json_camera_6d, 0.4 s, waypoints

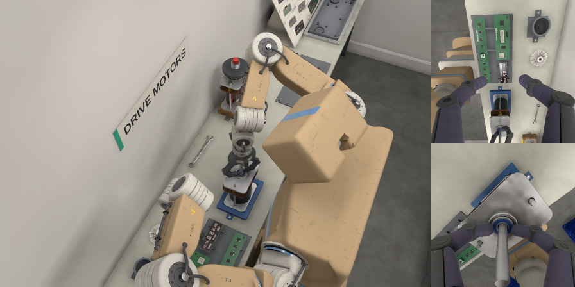R 87 101 1393, 3 56 83, 94 -29 16, 23, tips 0 -21 131, 0 19 131. L -80 254 1125, 4 56 83, -90 -34 27, 46, tips 0 31 146, 0 -31 146. Base. Camera 1388, -4 -56 -83
{"right": {"position": [0.087, 0.101, 1.393], "rotation": [-0.330, -0.779, 0.534, 0.943, -0.292, 0.159], "gripper": 0.023, "thumb": [0.000, -0.021, 0.131], "index": [0.000, 0.019, 0.131]}, "left": {"position": [-0.080, 0.254, 1.125], "rotation": [-0.435, 0.758, -0.487, -0.900, -0.342, 0.270], "gripper": 0.046, "thumb": [0.000, 0.031, 0.146], "index": [0.000, -0.031, 0.146]}, "base": [0.000, 0.000, 0.000]}

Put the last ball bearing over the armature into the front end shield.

{"right": {"position": [0.087, 0.101, 1.393], "rotation": [-0.322, -0.779, 0.539, 0.946, -0.283, 0.156], "gripper": 0.046, "thumb": [0.000, -0.031, 0.131], "index": [0.000, 0.034, 0.131]}, "left": {"position": [-0.079, 0.253, 1.125], "rotation": [-0.435, 0.761, -0.482, -0.900, -0.342, 0.272], "gripper": 0.046, "thumb": [0.000, 0.031, 0.146], "index": [0.000, -0.031, 0.146]}, "base": [0.000, 0.001, 0.000]}
